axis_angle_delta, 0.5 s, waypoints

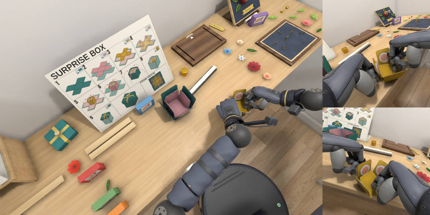R 472 -90 15, 10 44 -89, 98 12 16, 0, tips 21 44 80, 19 37 120, 6 44 74, -10 40 66, -22 38 60. L 475 -32 20, 3 -45 -89, -96 24 -16, 0, tips 21 -44 81, 16 -53 126, 6 -43 75, -10 -40 66, -23 -39 60. Base. Camera 361 328 653, 39 -14 -91, -45 -89 -6

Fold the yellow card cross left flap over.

right position: 0.0 0.1 -0.3; rotation: 0.35 0.90 0.27 0.2; thumb: 0.0 0.0 -0.1; index: -0.1 0.5 0.3; middle: 0.0 0.0 0.0; ring: 0.0 0.0 0.0; little: 0.0 0.0 0.0
left position: 0.1 0.7 1.6; rotation: -0.48 0.68 -0.55 0.1; thumb: 0.0 0.0 0.0; index: 0.0 0.2 0.0; middle: 0.0 0.0 0.0; ring: 0.0 0.0 0.0; little: 0.0 0.1 0.0
